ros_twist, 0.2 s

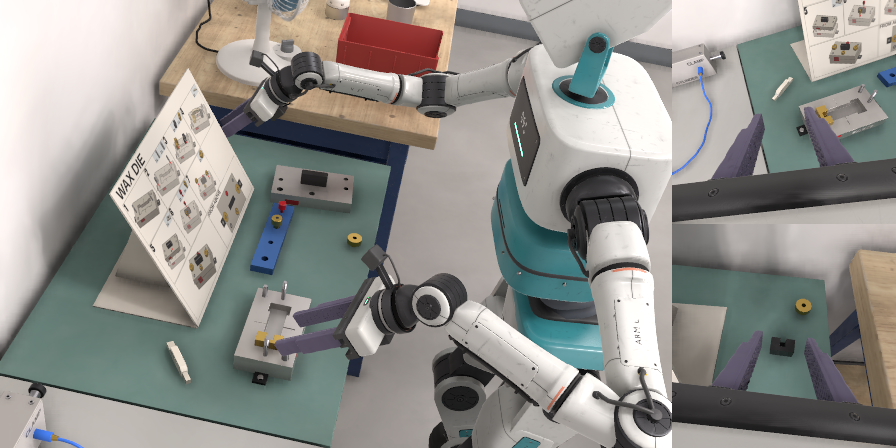R 683 -365 68, 65 -14 -74, -21 -98 0, 58. L 486 314 175, 72 -26 -64, -34 -94 0, 56. Base. Camera 513 1241 1150, -5 -77 -63, -99 -3 13

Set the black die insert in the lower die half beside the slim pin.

right_twist: {linear: {x: 0.037, y: -0.007, z: -0.084}, angular: {x: 0.00, y: 0.00, z: 0.00}}
right_gripper: {position: 0.058}
left_twist: {linear: {x: 0.000, y: 0.000, z: 0.000}, angular: {x: 0.00, y: 0.00, z: 0.00}}
left_gripper: {position: 0.056}
cmd_vel: {linear: {x: 0.000, y: 0.000}, angular: {z: 0.00}}
